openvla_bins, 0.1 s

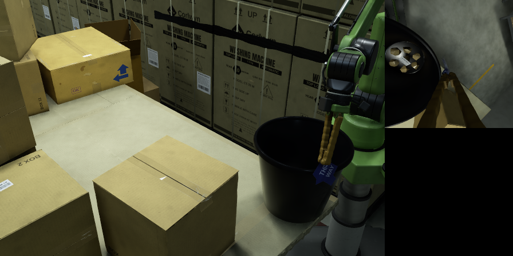R 370 86 1108, -13 97 22, 21 25 -95, 0. Camera 1912, -2 -84 -54

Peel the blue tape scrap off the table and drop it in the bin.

127 125 136 128 128 128 0
